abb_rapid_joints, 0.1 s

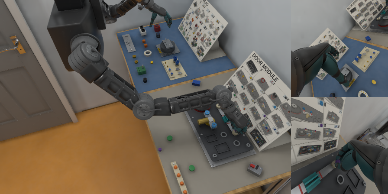R joints 39 23 -17 61 -3 -73 56, 691 -438 83, 2 -3 -100, 64 -77 4, 8, tips 16 35 123, 24 59 125, 6 58 125, -10 42 56. L joints 6 42 -2 142 41 -96 25, 417 252 254, 0 -1 -100, -98 20 0, 96, tips 15 12 123, 21 -106 124, 4 -106 125, -13 -107 122. Torso joints 466. Base. Camera 264 -1008 1097, 0 64 -77, 99 -10 -8
T_ROB_R: MoveAbsJ [39.4,22.7,-16.9,61.1,-3.4,-73.0,55.8], vmax, fine, tool0;
T_ROB_R: g_MoveTo 8.2;
T_ROB_R: Set_thumb [15.7,35.0,123.4];
T_ROB_R: Set_index [24.1,58.5,124.8];
T_ROB_R: Set_middle [6.5,57.9,124.6];
T_ROB_R: Set_ring [-9.8,42.2,56.2];
T_ROB_L: MoveAbsJ [5.6,42.3,-1.7,141.6,40.6,-95.6,25.1], vmax, fine, tool0;
T_ROB_L: g_MoveTo 96.0;
T_ROB_L: Set_thumb [15.0,12.1,123.1];
T_ROB_L: Set_index [21.0,-105.7,124.2];
T_ROB_L: Set_middle [4.0,-106.3,125.3];
T_ROB_L: Set_ring [-12.5,-106.8,121.6];
Set_torso [466.0];
Set_base [0.0,0.0,0.0];

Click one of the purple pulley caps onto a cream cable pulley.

T_ROB_R: MoveAbsJ [38.1,22.9,-16.8,62.3,-3.9,-72.0,56.9], vmax, fine, tool0;
T_ROB_R: g_MoveTo 0.0;
T_ROB_R: Set_thumb [16.3,43.3,121.0];
T_ROB_R: Set_index [23.0,53.6,123.1];
T_ROB_R: Set_middle [6.2,54.3,123.0];
T_ROB_R: Set_ring [-9.8,41.8,56.9];
T_ROB_L: MoveAbsJ [5.5,42.3,-1.6,141.7,40.7,-95.6,25.1], vmax, fine, tool0;
Set_base [0.1,0.0,0.0];
